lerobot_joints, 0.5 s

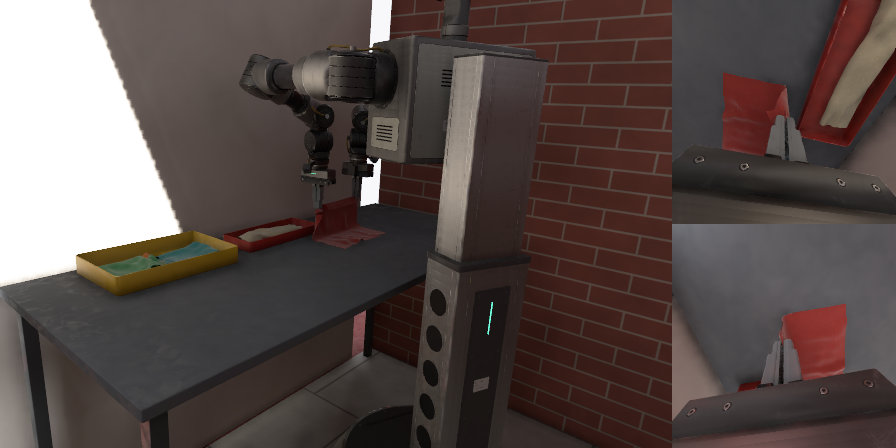R joints 91 -3 -123 59 -61 19 37, 607 -58 122, -2 3 -100, -87 -49 0, 2. L joints 93 19 -117 102 -62 -3 112, 491 146 121, 1 -3 -100, 87 49 0, 2. Torso joints 800. Base. Camera -905 758 448, 87 -43 -25, -43 -90 4
{"right_j1.pos": 91.5, "right_j2.pos": -2.5, "right_j3.pos": -122.7, "right_j4.pos": 59.2, "right_j5.pos": -60.6, "right_j6.pos": 19.1, "right_j7.pos": 36.7, "right_grip.pos": 2, "left_j1.pos": 92.9, "left_j2.pos": 18.9, "left_j3.pos": -117.2, "left_j4.pos": 102.4, "left_j5.pos": -62.1, "left_j6.pos": -3.4, "left_j7.pos": 111.6, "left_grip.pos": 2, "t1.pos": 800.0, "forward.pos": 0.0, "left.pos": 0.0, "turn_left.pos": 0.0}

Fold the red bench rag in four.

{"right_j1.pos": 91.1, "right_j2.pos": -2.9, "right_j3.pos": -123.0, "right_j4.pos": 58.3, "right_j5.pos": -60.4, "right_j6.pos": 19.3, "right_j7.pos": 36.3, "right_grip.pos": 0, "left_j1.pos": 92.6, "left_j2.pos": 19.0, "left_j3.pos": -117.3, "left_j4.pos": 102.0, "left_j5.pos": -62.0, "left_j6.pos": -3.6, "left_j7.pos": 111.3, "left_grip.pos": 0, "t1.pos": 800.0, "forward.pos": 0.0, "left.pos": 0.0, "turn_left.pos": 0.0}
